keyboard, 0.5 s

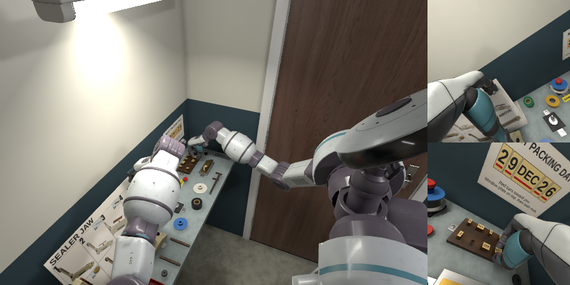R -100 987 1168, 0 100 1, -88 -1 47, 0, tips 21 44 153, 24 73 155, 9 54 88. L -243 733 693, 0 100 0, 94 0 -34, 119, tips 21 13 152, 30 -130 154, 6 -130 154. Base. Camera 1884, 1 60 80, 100 -1 0

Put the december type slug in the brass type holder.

R> d26 r41 s24 j1 middle 0 0 -5
